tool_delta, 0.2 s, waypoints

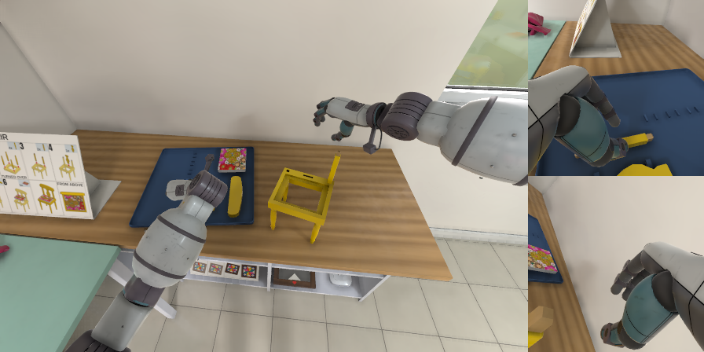R 209 409 612, -10 85 51, -66 -44 60, 51, tips 21 22 154, 30 93 155, 6 94 154. L -276 630 530, -2 82 57, 100 -1 5, 10, tips 21 -36 153, 23 -80 155, 9 -54 93. Base. Head 6 46. Camera 686, 0 72 69, 100 0 0

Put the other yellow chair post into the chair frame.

R500500500500500500501t500501500i500500500m500500500 L499500501500500500499t500500500i500500501m500500500
